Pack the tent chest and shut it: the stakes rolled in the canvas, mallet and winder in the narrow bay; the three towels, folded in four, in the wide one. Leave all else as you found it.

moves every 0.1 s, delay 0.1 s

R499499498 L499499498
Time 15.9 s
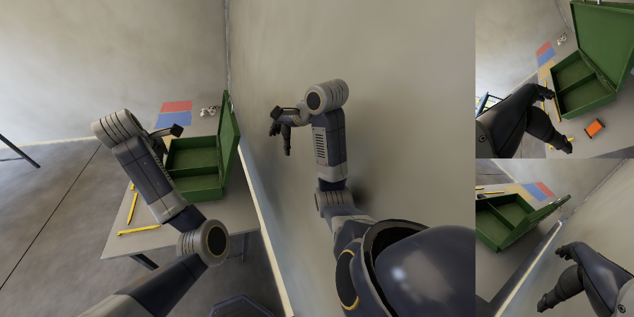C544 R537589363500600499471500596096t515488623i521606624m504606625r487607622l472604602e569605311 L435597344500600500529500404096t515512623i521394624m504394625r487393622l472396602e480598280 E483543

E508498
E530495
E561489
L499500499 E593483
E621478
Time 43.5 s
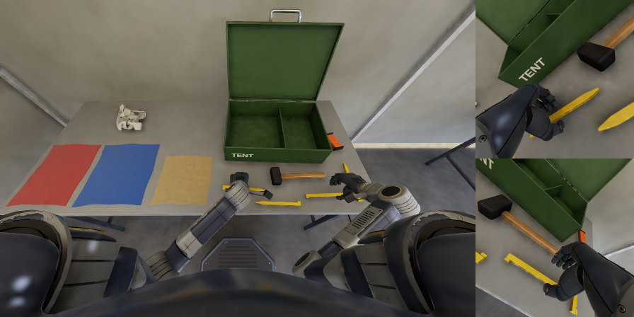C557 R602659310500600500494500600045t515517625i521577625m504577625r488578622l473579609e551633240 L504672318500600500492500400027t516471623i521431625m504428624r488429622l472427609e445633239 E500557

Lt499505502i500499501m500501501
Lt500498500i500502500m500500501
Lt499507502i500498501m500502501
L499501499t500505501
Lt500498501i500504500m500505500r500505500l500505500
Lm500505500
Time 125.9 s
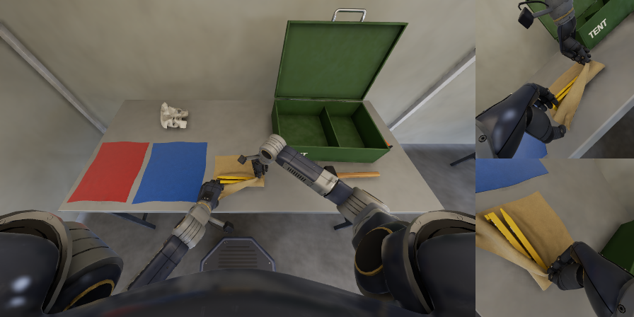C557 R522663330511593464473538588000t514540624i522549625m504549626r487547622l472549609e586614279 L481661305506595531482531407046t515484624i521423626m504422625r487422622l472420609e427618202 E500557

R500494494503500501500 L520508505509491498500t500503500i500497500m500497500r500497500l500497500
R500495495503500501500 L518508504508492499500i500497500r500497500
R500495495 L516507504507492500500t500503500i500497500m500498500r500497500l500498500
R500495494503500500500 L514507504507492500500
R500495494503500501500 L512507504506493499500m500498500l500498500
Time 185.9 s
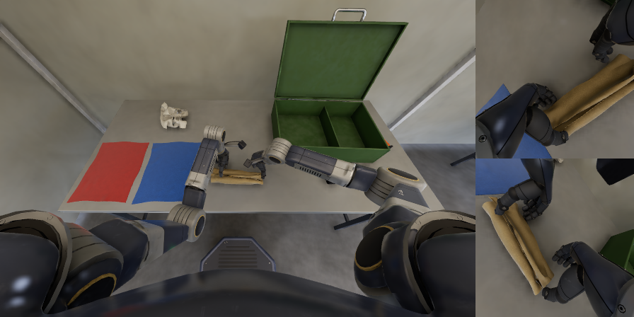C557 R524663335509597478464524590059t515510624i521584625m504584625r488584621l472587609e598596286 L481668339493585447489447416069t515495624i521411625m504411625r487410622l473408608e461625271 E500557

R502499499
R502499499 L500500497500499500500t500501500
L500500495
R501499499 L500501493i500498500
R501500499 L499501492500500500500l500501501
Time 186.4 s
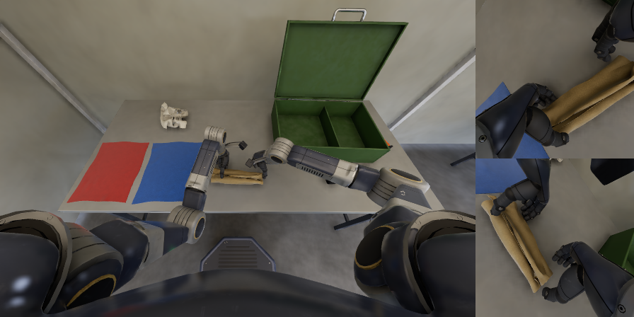C557 R525662335509597478464524590059t515510624i521584625m504584625r488584621l472587609e599596286 L482668338494585448491447416073t515498624i521409625m504409625r487408622l472407608e461626269 E500557

L499501491
L499501490l500500501
R500499499 L499501490i501499500l500499500
R501499499 L499501490
L499501490i501499501
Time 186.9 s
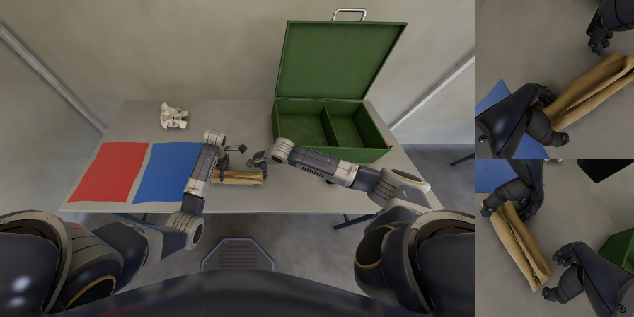C557 R525662335509597478464524590059t515510624i521584625m504584625r488584621l472587609e599596285 L482668334494585448491448415074t515498624i521408625m504409625r487408622l472407608e459628266 E500557

L500501491
L500501493
hold
hold
L499502497i500501500
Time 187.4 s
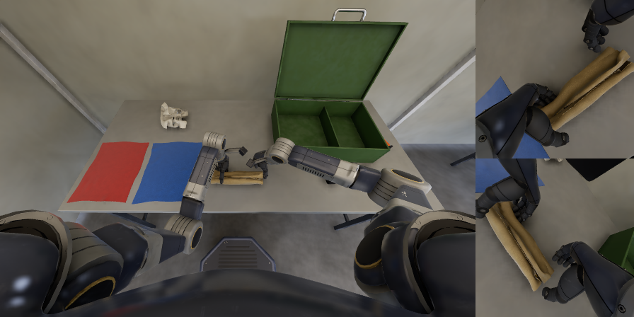C557 R525662335509597478464524590059t515510624i521584625m504584625r488584621l472587609e599596285 L482667332495585448491448415074t515498624i521408626m504409625r487408622l472407608e459628264 E500557

hold
hold
Li500500499
hold
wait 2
Li499500500
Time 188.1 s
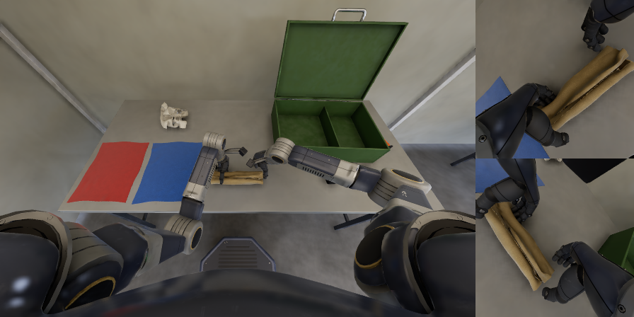C557 R525662335509597478464524590059t515510624i521584625m504584625r488584621l472587609e599596285 L482668331494585448491448415074t515498624i521409625m504409625r487408622l472407608e459628264 E500557

Rt500501500l500499500 L499499500500500500500t500499500i499501500m500501500r500501500l500501500
R500498499500501500500 L497494504502500500500i499502500
R500497499499503499500t500502500i500499500r500498500l500498500 L495488507504500500500t500497500i500503500r500506500l500505501e504499502
R499496499498503499500t501508500i500496500m500498500 L493484505506500499500t500498500m500501500r500502500l500504501
R498496499497503499500t500501500i500499500m500499500r500496500l500497500 L488483503508501499500t500498500i500503500r500505500l500504501
R497496500496504498500t501509499i500495500m500497500l500497500 L479484500510502499500i500501500m500502500r500499500
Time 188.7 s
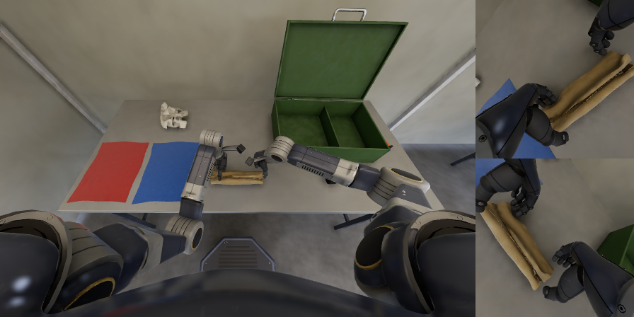C557 R525661335509596474468527591052t515515624i521581625m504583625r488582621l472584609e598596287 L479662334495589456490455411069t515495624i521412625m504410625r487412622l472412609e459629263 E500557

R495496500494505498500t500501500i500498500m500498500r500499500l500499500 L473485498512503498500t500498500i500502500m500501500r500503500
R493496499492505498500t500502500i500496500m500495500r500497500l500497500 L471486497514504498500t500493500i500504500m500502500r500499500l500498500
R492497499491506497500t499500500i500496500m500495500r500495500l500496500 L474487497514504498500t500498500i500502500m500501500r500501500l500499500
R491499499490506497500m500495500r500496500e483495518 L484490496513503498500t500499500m500503500
R490500499488506497500t500508499i500496499m500499499r500496500l500497500e481495518 L493493496513502497500t500501500m500503500r500501500l500502500
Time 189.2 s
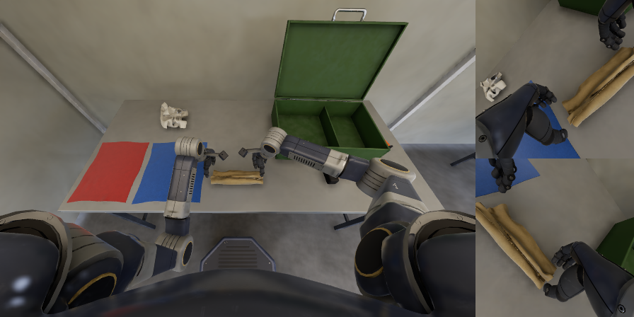C557 R523660335510591461478540589045t515517624i521577625m504578625r488577621l472579609e594595292 L467655334496597477483477404062t515491624i521415625m504412625r487413622l472411609e453632253 E500557

R489501499487507497500t500501500i500498500m500498500r500499500l500499500e478497517 L499494495513502497500
R487503498487508498500t500504500i500497500m500498500r500498500l500498500 L501494494513502498500t500499500i500501500m500502500r500501500
R487504497488507498500t501511498i500493499m500495499 L502496494512502498500r500501500
R490504496489505499500t500501500i500499500m500500501 L502497495509502498500
R495504497493503499500t500497500m500499500 L502498496506501498500
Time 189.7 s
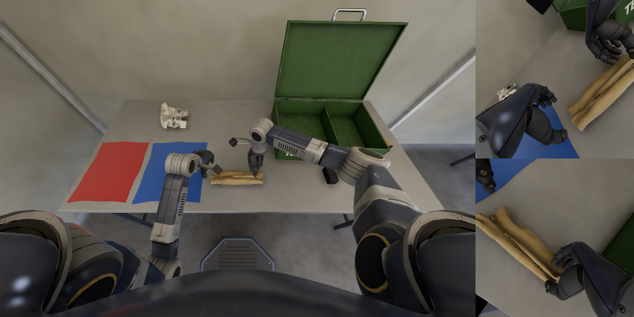C557 R516661333507578438491563577029t516527623i521570625m504573625r488574621l472577609e581594301 L467653333500600502479502402060t515491624i521416625m504416625r488415622l472413609e446633237 E500557

R499506497496501499500m500500501 L503499497505500498500
R500507497498500500500t500496501 L503500497504500499500
R500507496499500500500i500501500 L503500497503500500500
R500506497499500500500
R500505498 L501500499501500500500
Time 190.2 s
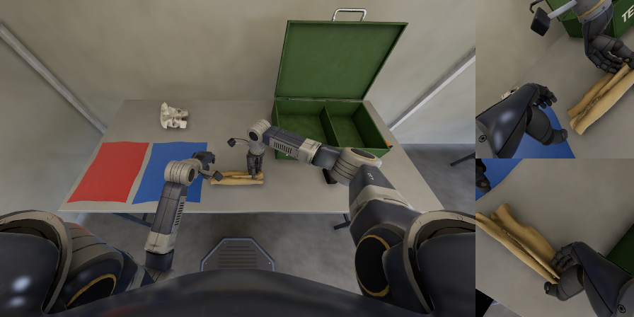C557 R516664332507574434492567574038t515520624i521573625m504573626r488574621l472576609e578596301 L468652332501600508479508403060t515491624i521416625m504416625r488415622l472413609e444632232 E500557

hold
hold
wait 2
Rt500505500i500496500m500494500r500496500l500496500
hold
Rt500505500i500496500m500494500r500496500l500496500
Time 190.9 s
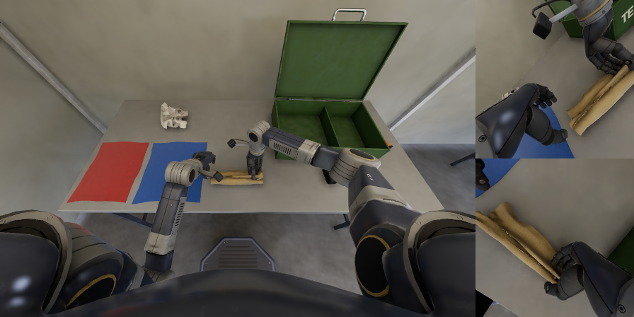C557 R516665331507574433492567574034t515522625i521572625m504570626r488572621l472574609e578596301 L468653332501600509479509403060t515491624i521416625m504416625r488415622l472413609e443632232 E500557

Rt500505500i500496500m500494500r500496500l500495500
Rt500504500i500496500m500494500r500496500l500495500
Rt500504500i500496500m500494500r500496500l500495500
Rt500505500i500496500m500494500r500496500l500494500
Ri500496500m500494500r500496500l500494500
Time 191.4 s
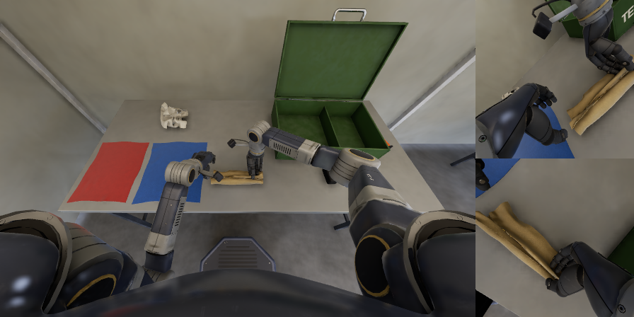C557 R516665331507574433492567574018t515529625i521565625m504560626r488566621l472566610e578596301 L468653332501600509479509403060t515491624i521416625m504416625r488415622l472413609e443632232 E500557

Rt500504500i500496500m500494500r500496500l500494500
Rt500505500i500495500m500494500r500496500l500494500
Rt500505500i500495500m500494499r500496500l500494500
Rt500505500i500495500m500494499r500496500l501494500
Rt500505500i500495500m500494500r500496500l501494500
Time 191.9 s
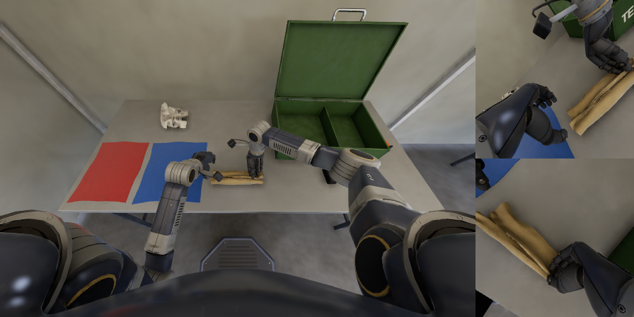C557 R516665331507574433492567574003t516536625i521558625m504551625r488559621l472557610e578596301 L468653332501600509479509403060t515491624i521416625m504416625r488415622l472413609e443632232 E500557

Rt499505500i500495500r500496500l500494500
Rt499505500i500495500m500497500r500496500l500494500
Rt500506500i500495500r500495500
Rt500506499i500494499r500495500
Rt500506499i500494498r500495500
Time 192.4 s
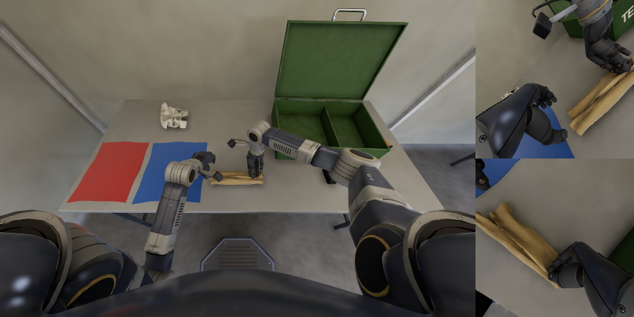C557 R516665331507574433492567574000t515542625i522552626m504548626r488553622l472549610e578596301 L468653332501600509479509403060t515491624i521416625m504416625r488415622l472413609e443632232 E500557

Rt501511496i499493498m501496498r500494500
Rt502523490i498488495m501493496
Rt504532483i497483492m501490494
hold
hold
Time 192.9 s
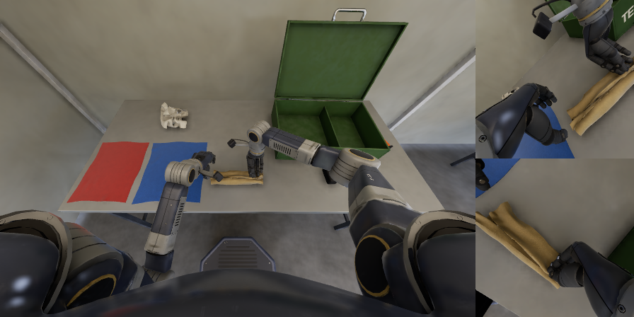C557 R516665331507574433492567574000t516547623i524551626m506547626r488547622l472549610e578596301 L468653332501600509479509403060t515491624i521416625m504416625r488415622l472413609e443632232 E500557

R500496499502500500500m499491495
R500491499505500500500
R500488499507500501500
R500488499507500501500t503526486e510495498
R500489499506500501500e509494499
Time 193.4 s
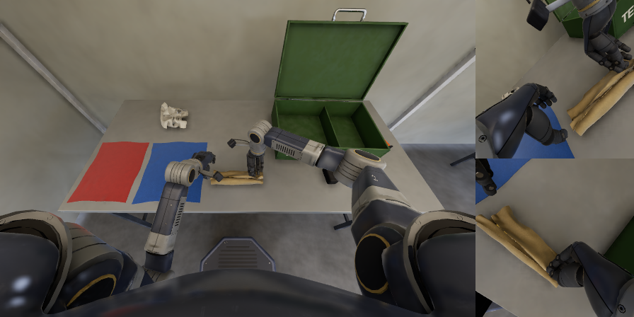C557 R515661332506580440492560580000t516548623i525551626m505547625r488547622l472549610e582595300 L468653332501600509479509403060t515491624i521416625m504416625r488415622l472413609e443632232 E500557

R500491499505500500500 L500500499
R500494499503500500500
hold
Rt500502499i496497498m499502499r500504500l500504500
Rt499500500i496498499
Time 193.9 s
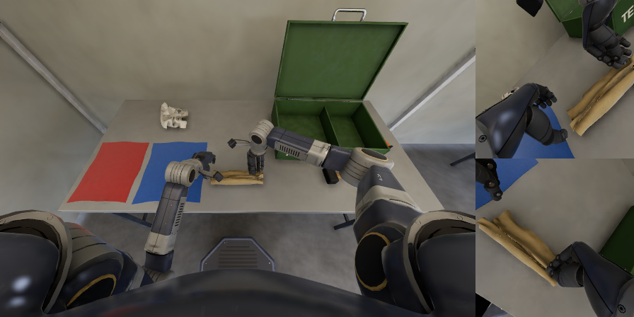C557 R516659332506583444491556582000t516547623i524551626m505547625r488547621l472550610e584594300 L468653332501600509479509403060t515491624i521416625m504416625r488415622l472413609e443632232 E500557

Rt499500499i497497499m499502500
Rm499501500
Rt500500499i500496499m499501500
hold
Rt500502500
Rt500502499
R502500499t500501499i500498499m500502501r500501500l500501500
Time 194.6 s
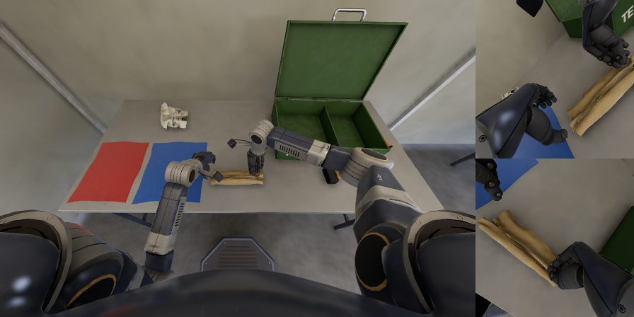C557 R515659332506583444491556582000t515544624i522552626m503549625r488551622l472553610e584594300 L468653332501600509479509403060t515491624i521416625m504416625r488415622l472413609e443632232 E500557

R505500499t500498500i500499500m500502501
R509500499500499500500t499488501i500508500m500511501r500508500l500507500
R511501499500498500500t500492501i500505500m500505501r500503500l500504500
R512501500500498500500t500489500i499512500m500510500r500508500l500506500
R513500500500498500500t500495500i499507500m500505500r500504500l500504500
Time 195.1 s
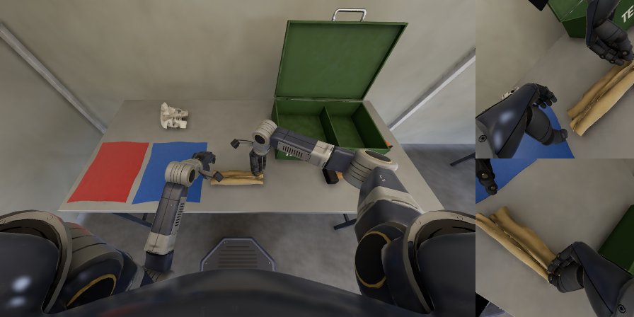C557 R520659332507583444490556582007t514535624i522557626m503557626r488556622l472558610e587594298 L468653332501600509479509403060t515491624i521416625m504416625r488415622l472413609e443632232 E500557

R514500500500498500500t500492500i499508499m500509499r500509500l500509500
R514501499501498500500t500495501m500506500r500504500l500505500
R513501499501498500500t501492501i500507500m501508500r500510500l500511500
R512500499500498500500t501496500i500505500l500504500
R510500500t501492500i500507500m501508500r500511500l500510500
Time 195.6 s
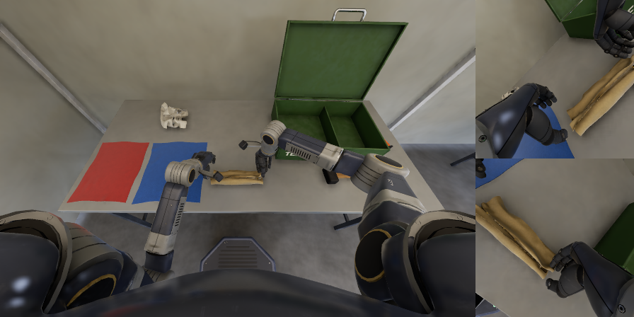C557 R527660332509583445487556582028t515525625i521568626m504568625r488567622l472569610e592594294 L468653332501600509479509403060t515491624i521416625m504416625r488415622l472413609e443632232 E500557

R507500500500499500500t500491500i500509500m500509500r500510500l500511499
R504500499m500508500r500508500
Rt500495500e501496502
hold
hold
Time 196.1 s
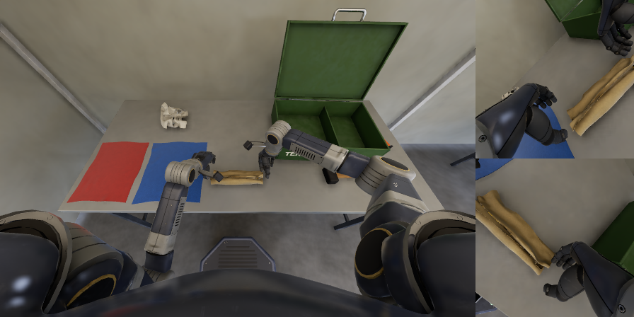C557 R530660332509583445486556582047t515516625i521578626m504578625r488578622l472581609e593594294 L468653332501600509479509403060t515491624i521416625m504416625r488415622l472413609e443632232 E500557

R498500500503498500500t500502500i500498500m500498500r500498500l500497500
R496501500507496501500t500507499i499497499r500495500l500494500
R494502499509495502500t501517497i499492499m500496499
R494503498510495502500t500505500i500495500m500495500r500495500l500495500
R494504498510494503500m500495500r500496500
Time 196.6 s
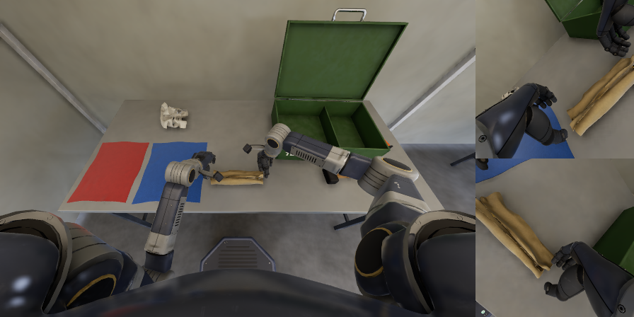C557 R528661333511588454480547586033t515526623i521573625m504575625r488574622l472576609e595595291 L468653332501600509479509403060t515491624i521416625m504416625r488415622l472413609e443632232 E500557

R495505499510495503500t500497501i500498500m500496500r500496500l500497500
R497505499509496502500t500502500i500498500m500499500
R498506498507496502500t501512498i500493499m500498499r500498500l500498500
R499507497506497502500t500502500i500499500m500499500
R499507497505497502500t501509498i500495499m500496499
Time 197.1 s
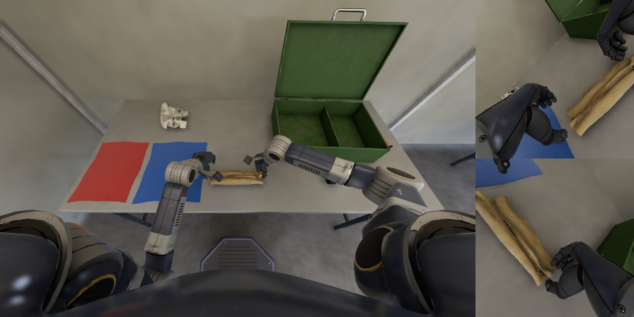C557 R526665333510595470470532590024t515530623i521567625m504571625r488570622l472572609e598598286 L468653332501600509479509403060t515491624i521416625m504416625r488415622l472413609e443632232 E500557

R499506497504498501500t499494501i500501501m500498501
R499504498503499501500
R500502498
Ri500501500
hold
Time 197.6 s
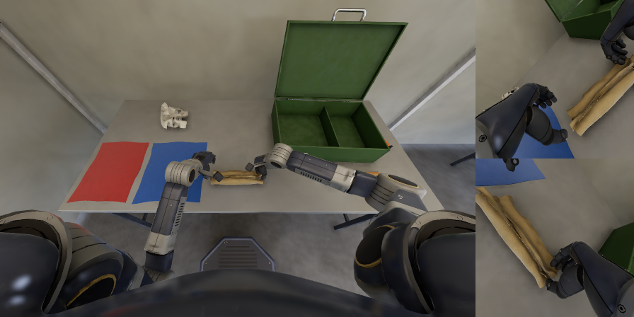C557 R526667333509597476467526591027t515526624i521568626m504568626r488569621l472571609e599599283 L468653332501600509479509403060t515491624i521416625m504416625r488415622l472413609e443632232 E500557

hold
R500500500t501502500i500498500m500499500r500498500l501498500
Rt501507499i500495499m500497499r500495500l501495500
R500500500t500501500i500499500m500499500
R500501501t500506499i500497499m500497499r500496500l500495500
Rt500501500i500498500m500497500l500498500
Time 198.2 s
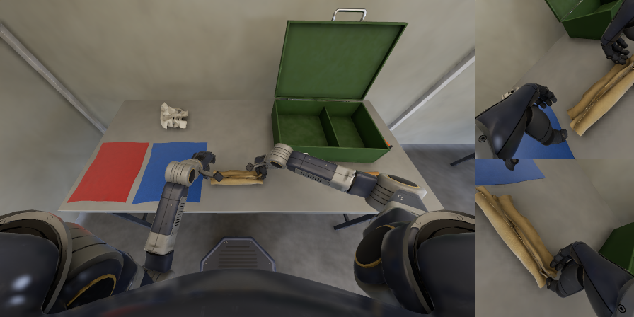C557 R526668333509597476467526591022t515529624i521565625m504567625r488565622l473567609e599599283 L468653332501600509479509403060t515491624i521416625m504416625r488415622l472413609e443632232 E500557

Rt500503500i500498500m500499500r500497500l500497500
Rt501509498i500495499m500498499r500497500l500497500
Rt500499500i500501500m499500500
Rt500506498i500497499m500497499r500497500l500497500
Rt499496502i500501501m500498501r500502500l500502500
